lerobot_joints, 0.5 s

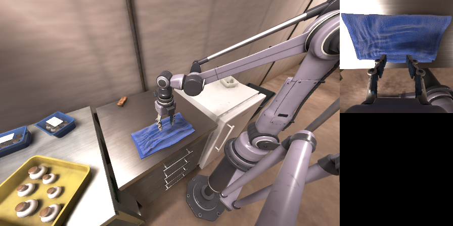R joints -28 5 120 0 90 41, 334 180 98, 0 0 -100, -22 -97 0, 53. Camera 59 422 521, 52 -51 -69, -70 -72 0
{"j1.pos": -28.3, "j2.pos": 5.5, "j3.pos": 120.3, "j4.pos": -0.1, "j5.pos": 89.7, "j6.pos": 41.2, "grip.pos": 50}

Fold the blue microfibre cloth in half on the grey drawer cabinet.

{"j1.pos": -24.3, "j2.pos": 1.6, "j3.pos": 122.8, "j4.pos": -0.2, "j5.pos": 90.2, "j6.pos": 25.4, "grip.pos": 50}
